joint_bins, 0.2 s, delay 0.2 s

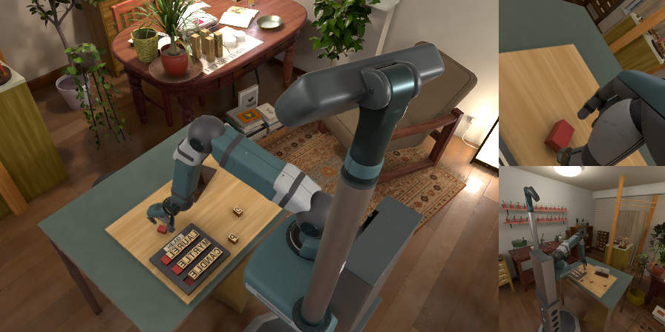R joints -12 64 103 -24 -10, 600 124 54, 4 -10 -99, 94 34 0, 28, tips 15 17 124, 15 77 125, 6 44 74. Torso joints 800. Base. Camera -181 559 1247, 45 -53 -72, -75 -66 3

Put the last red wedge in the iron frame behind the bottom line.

128 130 126 128 127 47 128 129 128 128 125 128 128 128 128 128 128 128 128
